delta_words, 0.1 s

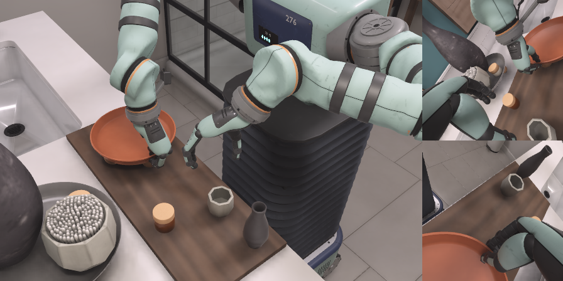R -117 626 632, -26 90 34, 55 43 -72, 0, tips 13 33 104, 18 43 106, 4 44 106. L 8 516 518, 0 100 0, 98 0 17, 61, tips 13 -2 105, 18 -76 106, 3 -76 105. Base. Camera 696, 0 68 74, 100 0 0

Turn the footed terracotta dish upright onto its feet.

R right 0 tipaway 0t500499500i500501500m500501500 L right 4 down 27 away 4 ccw 3 open 5t500502500i499498500m500498501 B500500500
